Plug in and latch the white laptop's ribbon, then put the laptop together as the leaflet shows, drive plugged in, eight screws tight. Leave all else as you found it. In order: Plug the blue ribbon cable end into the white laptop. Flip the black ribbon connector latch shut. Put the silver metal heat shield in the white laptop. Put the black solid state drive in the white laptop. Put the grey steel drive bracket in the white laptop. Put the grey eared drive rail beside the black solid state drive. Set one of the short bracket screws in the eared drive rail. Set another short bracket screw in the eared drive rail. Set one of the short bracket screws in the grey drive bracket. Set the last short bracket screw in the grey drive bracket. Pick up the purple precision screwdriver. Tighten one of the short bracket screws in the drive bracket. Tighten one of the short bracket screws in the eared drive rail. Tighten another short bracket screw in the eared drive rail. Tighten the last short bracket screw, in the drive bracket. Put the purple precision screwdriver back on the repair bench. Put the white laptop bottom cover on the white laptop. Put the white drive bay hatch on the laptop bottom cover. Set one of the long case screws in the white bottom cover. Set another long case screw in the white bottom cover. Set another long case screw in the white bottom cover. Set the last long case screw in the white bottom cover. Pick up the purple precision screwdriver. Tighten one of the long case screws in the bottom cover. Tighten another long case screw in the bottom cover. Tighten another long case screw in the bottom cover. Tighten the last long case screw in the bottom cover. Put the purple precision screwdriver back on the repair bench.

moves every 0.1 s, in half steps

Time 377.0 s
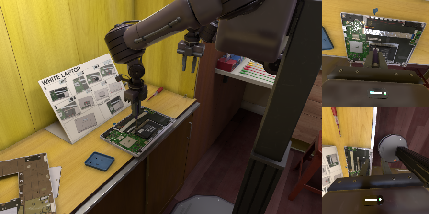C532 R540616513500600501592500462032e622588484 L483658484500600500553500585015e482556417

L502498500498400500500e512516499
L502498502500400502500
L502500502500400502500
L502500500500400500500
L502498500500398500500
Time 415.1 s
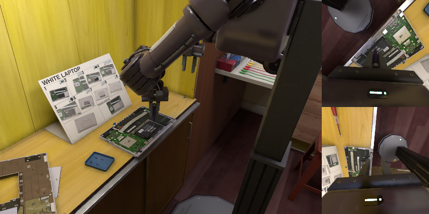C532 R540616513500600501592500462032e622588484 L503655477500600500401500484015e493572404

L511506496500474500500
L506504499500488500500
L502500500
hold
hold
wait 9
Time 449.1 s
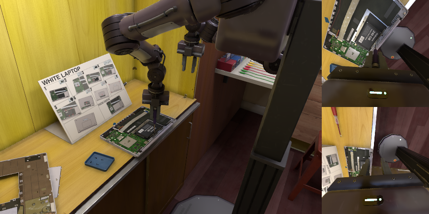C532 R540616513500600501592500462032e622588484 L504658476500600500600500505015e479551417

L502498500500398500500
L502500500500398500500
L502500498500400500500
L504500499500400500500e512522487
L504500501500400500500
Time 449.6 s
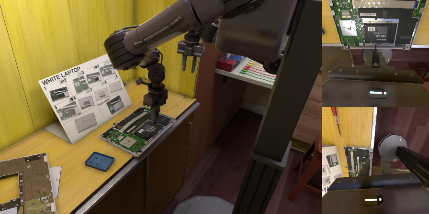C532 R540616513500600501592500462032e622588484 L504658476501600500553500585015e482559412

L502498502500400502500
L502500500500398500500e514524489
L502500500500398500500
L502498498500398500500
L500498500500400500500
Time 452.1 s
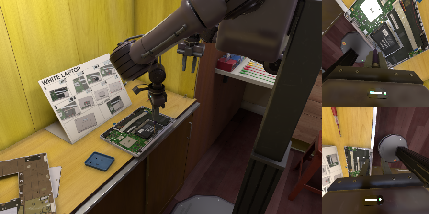C532 R540616512500600501592500462032e622588484 L504659476500600500483500599015e485564409

L502504498500604500500
L502504498500604500500
L502504498500604500500
L502504498500604500500e483464524
L502504498502606500500
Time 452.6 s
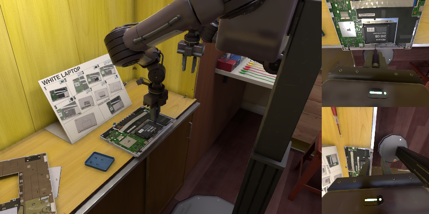C532 R540616512500600501592500462032e622588484 L504659476500600499571500571015e481556415

L499504496502604500500
L500504498500604500500
L500504498500604500500
L500504498502604500500
L500504498502604500500
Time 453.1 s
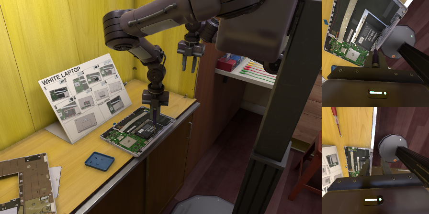C532 R540616513500600501592500462032e622588484 L504659476500600499600500492015e478547421

L500504498500604500500
L500504500500604500500
L500504498502604500500e501474524
L500502498502596500500e501484514
L500498498502562502500
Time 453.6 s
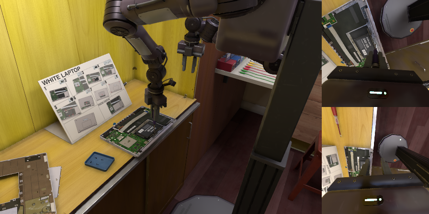C532 R540616513500600501592500462032e622588484 L503659476500600499551499414015e478539428

L502494498500518502500
L501494496500462500500
L501496496500420500500
L501500496500402500500
L502500498500400500500
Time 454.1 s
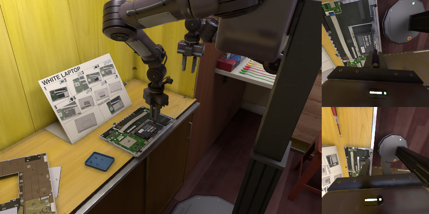C532 R540616513500600501592500462032e622588484 L504658476500600500569500428015e478543424

L502500498500400500500
L502500498500400500500
L502500498500398502500
L503498497500398502500
L503498497500400500500
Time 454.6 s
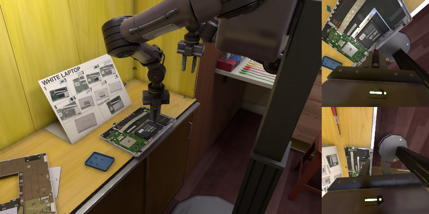C532 R540616513500600501592500462032e622588484 L504658476500600500597500524015e479552416

L504500499500400500500
L502500500500398500500
L502500500500398500500e511524485
L502500500500400500500
L502498502500400502500
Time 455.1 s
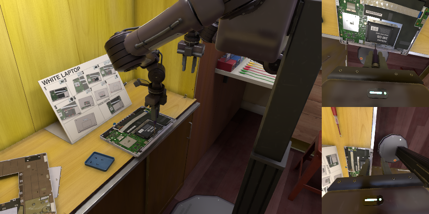C532 R540616513500600501592500462032e622588484 L504659476501600500536500593015e483560411

L504498499500398502500
L502500500500398500500e516522488
L500500500500400500500
L502500500500400500500
L502500500500400500500
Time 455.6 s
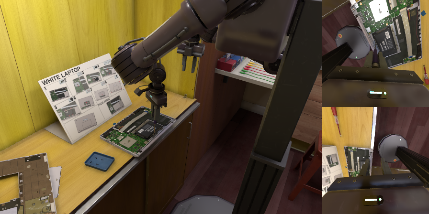C532 R540616513500600501592500462032e622588484 L504659477500600500453500588015e488567407

L500498500500400500500
L500498500500398500500
L500500500500398502500
L500500500500400500500
L502500500500406500500
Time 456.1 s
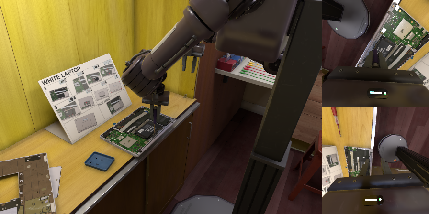C532 R540616513500600501592500462032e622588484 L504659477500600500401500512015e495574404

L502502500500442500500
L502504500500480500500
L500504500
hold
hold
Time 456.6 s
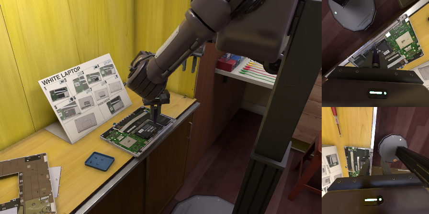C532 R540616512500600501592500462032e622588484 L504659477500600499403500476015e497576404

L500504498502544502500
L502504498502586502500
L502504498500602500500
L502504498500604500500e468470515
L502504498502604500500
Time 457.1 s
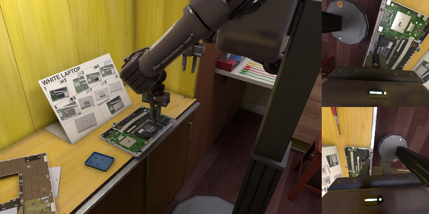C532 R540616512500600501592500462032e622588484 L504659477500600500410501543015e491571406

L502504498502604502500
L502504498502604502500
L502504498502604500500
L500504498500604500500
L502504498500604502500
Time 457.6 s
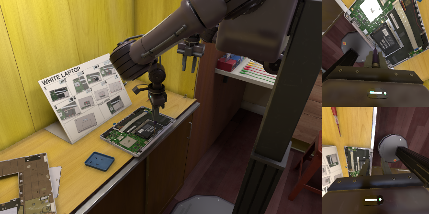C532 R540616512500600501592500462032e622588484 L504659476501600499484501599015e485564409

L502504498502604502500
L500504498502604500500
L500504498502602500500
L500504498502604500500e485466524
L500504500500604500500
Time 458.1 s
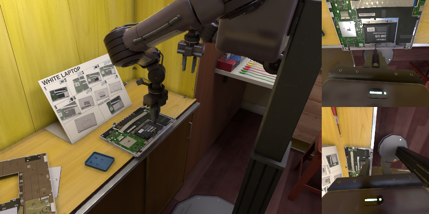C532 R540616512500600501592500462032e622588484 L504659476500600500571500570015e481556414

L500504500500604500500
L502504498502604500500
L502504498502604500500
L500504498502604500500
L500504500502604500500
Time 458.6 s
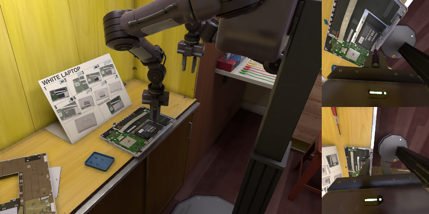C532 R540616512500600501592500462032e622587484 L504659476500600499598500482015e478547421

L500504500502604500500
L502504500500604500500
L502504500500604500500e501474524
L502502500502596500500e501484514
L500498498502562500500
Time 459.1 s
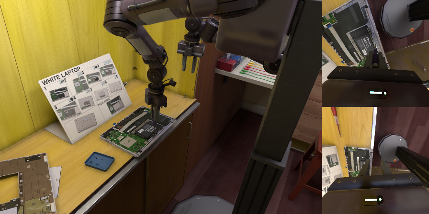C532 R540616513500600501592500462032e622588484 L504659477499600499544500410015e478540428

L500494498502516500500
L499494496500462500500
L501496494500420500500
L503500495500404500500
L501500496500400500500
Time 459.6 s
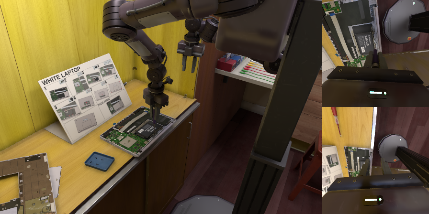C532 R540616513500600501592500462032e622587484 L504658476500600500576500434015e478543424

L502500498500398500500
L502500498500398500500
L502500498500400500500
L504498499500400500500
L504498499500400500500
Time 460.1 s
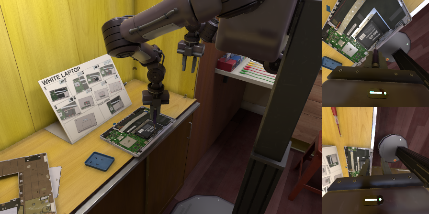C532 R540616513500600501592500462032e622587484 L504658476501600500597500524015e479552416

L504500499500398502500
L502500498500398502500
L502500500500400500500e511524485
L502500500500400500500
L502498502500400500500e512520489
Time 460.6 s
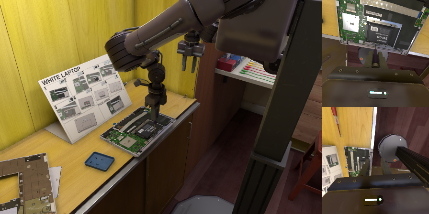C532 R540616513500600501592500462032e622588484 L504659476500600500536500593015e483560411

L502498500500398500500
L502500500500398500500
L502500500500400500500
L502500500500400502500
L502500500500398500500
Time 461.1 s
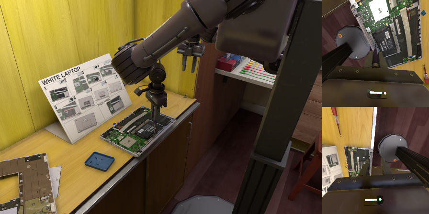C532 R540616513500600501592500462032e622588484 L504659477500600500444500583015e488567407

L502500500500398500500
L500498500500400500500
L500498500500400500500
L500500500500400500500
L502500500500406500500
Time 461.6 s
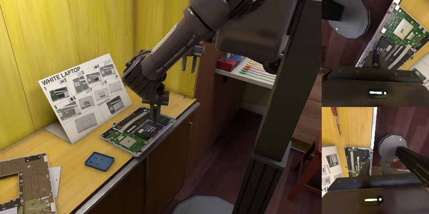C532 R540616513500600501592500462032e622588484 L504659477500600500401500512015e495574404

L502502500500442500500e512510497
L502506498500480500500
hold
hold
hold
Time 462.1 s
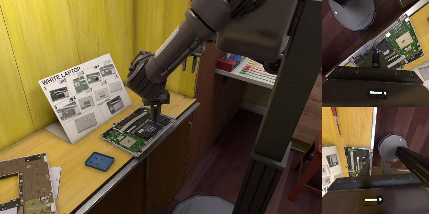C532 R540616513500600501592500462032e622588484 L504659477501600500403500476015e497576403

L500500500
L500496500
hold
L500496498
L500502498
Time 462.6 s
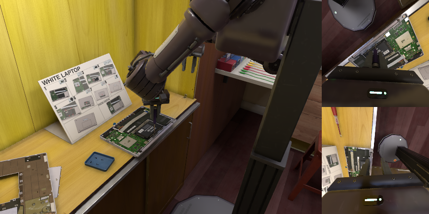C532 R540616513500600501592500462032e622588484 L504659477500600500403500476015e497576403

L502506498
hold
hold
hold
L502500500
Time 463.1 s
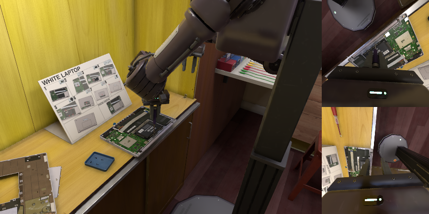C532 R540616512500600501592500462032e622588484 L503659477500600500403500476015e497576403

L502496500
hold
L503496497
L503502497
L502506498
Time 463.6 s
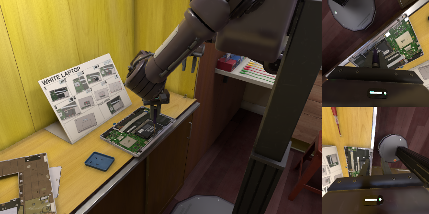C532 R540616513500600501592500462032e622588484 L504659477500600500403500476015e497576403

hold
L502504500
hold
hold
L502496498
